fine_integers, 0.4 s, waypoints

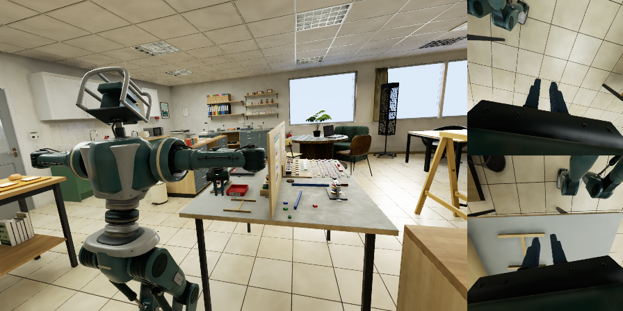R 281 -310 112, 0 0 -100, -20 98 0, 22. L 301 380 112, 0 0 -100, -2 100 0, 19. Base. Camera -650 -694 492, 94 30 -19, 29 -95 -7
28068,-30958,11196,3168,-31240,11,2166,30142,38026,11191,-377,31388,-14,1897,0,0,0

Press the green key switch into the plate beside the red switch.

28024,-30996,11165,2974,-31249,-60,2166,30059,37969,11263,-393,31358,-11,1897,-1221,-5464,-2232
